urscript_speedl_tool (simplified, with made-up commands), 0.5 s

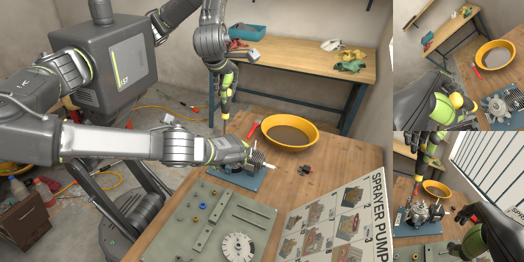R 73 458 477, 18 94 30, 85 -30 44, 45, tips 15 17 124, 24 77 125, 7 77 125, -10 40 66, -21 39 60. L 85 373 672, 0 100 1, -44 1 -90, 25, tips 16 -26 124, 21 -65 125, 4 -66 125, -13 -60 121, -28 -61 110. Base. Camera 1476, -1 60 80, 100 2 0

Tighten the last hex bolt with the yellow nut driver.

right: speedl(in_tool([0.000, 0.000, 0.000, 0.00, 0.00, 0.00]), a=5)
right: rq_move(137)
right: set_thumb([0.000, 0.000, 0.000])
right: set_index([0.000, 0.000, 0.000])
right: set_middle([0.000, 0.000, 0.000])
right: set_ring([0.000, 0.000, 0.000])
right: set_little([0.000, 0.000, 0.000])
left: speedl(in_tool([-0.003, -0.002, 0.000, 0.01, 0.00, 1.53]), a=5)
left: rq_move(229)
left: set_thumb([0.003, -0.019, -0.012])
left: set_index([-0.001, 0.010, -0.005])
left: set_middle([0.000, 0.007, -0.003])
left: set_ring([0.000, 0.000, 0.000])
left: set_little([0.000, 0.000, 0.000])
set_base([0.000, 0.000, 0.000])
